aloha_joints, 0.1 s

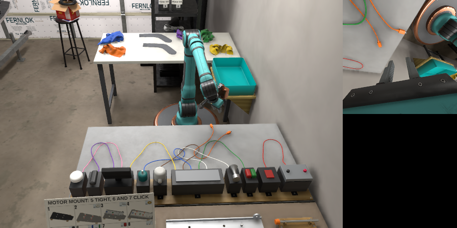R joints -12 -7 105 22 97 -126, 500 180 160, -33 31 -89, -68 -73 -1, 32. Camera 1807 1 1209, -76 -6 -65, -9 100 1
[-0.211, -0.122, 1.838, 0.387, 1.691, -2.191, 0.29]

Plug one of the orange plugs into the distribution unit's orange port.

[-0.244, -0.072, 1.789, 0.289, 1.775, -2.437, 0.29]
